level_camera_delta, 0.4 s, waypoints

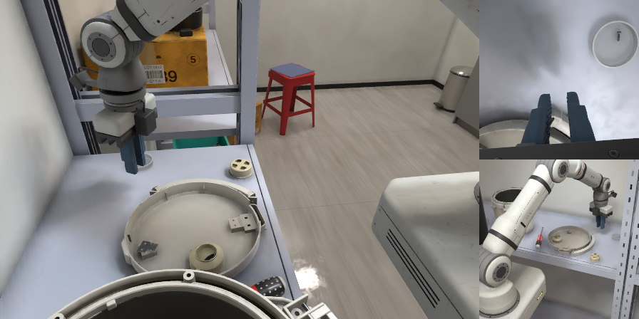R -190 344 486, -5 100 3, 31 -1 95, 16. Camera 408, 0 57 82, 100 -1 0

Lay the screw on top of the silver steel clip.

R472510583501554504500
